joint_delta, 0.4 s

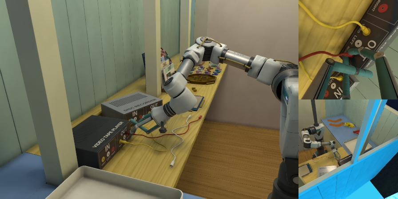R joints 112 16 -108 107 -132 74 -81, 654 57 42, 79 4 -61, 61 4 79, 34, tips 0 52 156, 8 0 199, -10 -2 199. Torso joints 303. Camera 237 888 553, 35 -87 -36, -93 -36 -3

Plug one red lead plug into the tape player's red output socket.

R500498500512496510511485t500500501i484501496m516501496
